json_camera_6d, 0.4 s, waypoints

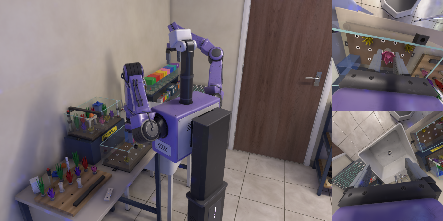R 52 -337 1693, 1 91 41, -72 29 -63, 94. L -207 179 1553, 0 92 40, -39 37 -84, 34. Base. Camera 929, -1 -91 -41
{"right": {"position": [0.052, -0.337, 1.693], "rotation": [0.697, 0.290, -0.656, -0.717, 0.294, -0.632], "gripper": 0.094}, "left": {"position": [-0.207, 0.179, 1.553], "rotation": [0.919, 0.158, -0.361, -0.394, 0.371, -0.841], "gripper": 0.034}, "base": [0.000, 0.000, 0.000]}

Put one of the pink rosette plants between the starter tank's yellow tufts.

{"right": {"position": [0.052, -0.337, 1.692], "rotation": [0.697, 0.289, -0.656, -0.717, 0.294, -0.632], "gripper": 0.094}, "left": {"position": [-0.192, 0.236, 1.597], "rotation": [0.919, 0.157, -0.363, -0.395, 0.382, -0.835], "gripper": 0.030}, "base": [0.000, 0.000, 0.000]}
